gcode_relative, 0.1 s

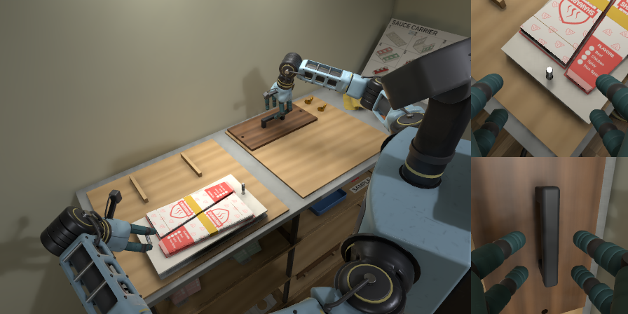R 556 -486 890, 27 -12 -96, 87 -39 29, 41, tips 19 -28 131, 19 29 132, -19 29 131, -19 -29 131. L 583 264 941, 16 -55 -82, -96 -28 0, 80, tips 19 48 131, 19 -48 131, -19 -48 131, -19 47 131. Base. Camera 112 517 1562, 42 -64 -64, -86 -51 -4

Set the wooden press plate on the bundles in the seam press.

T1 G91 G1 X1.8 Y-1.5 Z-6.2 A0.0 B0.0 C0.0 S30.8
T1 M100 (thumb) 0.0 1.6 0.2
T2 G91 G1 X0.0 Y0.0 Z0.0 A0.0 B0.0 C0.0 S80.0
